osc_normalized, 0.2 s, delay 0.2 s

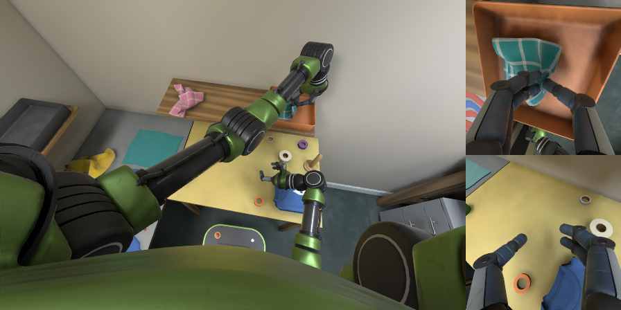R 441 -118 171, 61 43 -67, 57 -82 0, 52, tips 0 -35 145, 12 34 146, -12 34 146. L 671 -194 379, 11 24 -96, 0 -97 -25, 0, tips 0 6 142, 12 -10 145, -12 -10 145. Base. Camera 97 6 957, 45 6 -89, 13 -99 0

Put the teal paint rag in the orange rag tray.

[0.000, 0.000, 0.000, 0.000, 0.000, 0.000, 0.17, 0.000, 0.000, 0.000, 0.000, 0.000, 0.000, 0.000, 0.000, 0.000, 0.001, -0.009, -0.017, 0.019, 0.001, 0.000, 1.00, 0.000, 0.000, 0.000, 0.000, 0.000, 0.000, 0.000, 0.000, 0.000, 0.000, 0.000, 0.000]
